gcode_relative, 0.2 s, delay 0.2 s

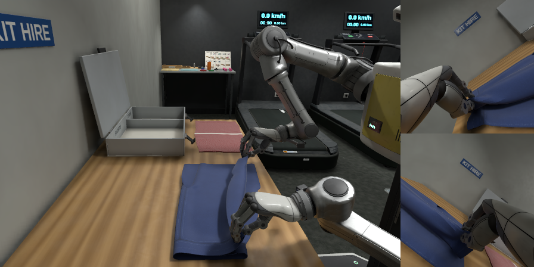R 530 -163 68, 62 -1 -79, 79 -1 62, 0, tips 16 37 133, 25 51 134, 6 50 135, -11 51 131. L 647 239 58, 62 -1 -79, -79 1 -62, 0, tips 16 -35 134, 25 -51 135, 3 -51 136, -11 -50 131. Base. Camera 776 729 479, -8 -94 -34, -100 8 2

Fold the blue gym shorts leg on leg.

T1 G91 G1 X-1.9 Y-0.7 Z-5.1
T2 G91 G1 X0.0 Y-0.1 Z-2.3 A-0.2 B-0.4 C0.0 S0.0
